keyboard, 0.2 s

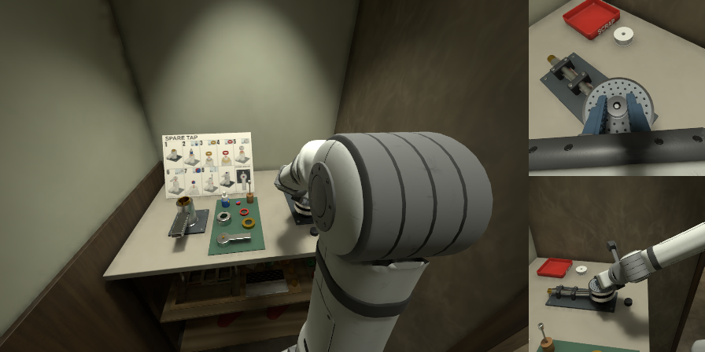R 172 417 578, 46 67 58, 79 0 -62, 25. Base. Camera 1369, 0 49 87, 100 0 0

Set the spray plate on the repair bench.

> d3 r22 i1 q1 x25
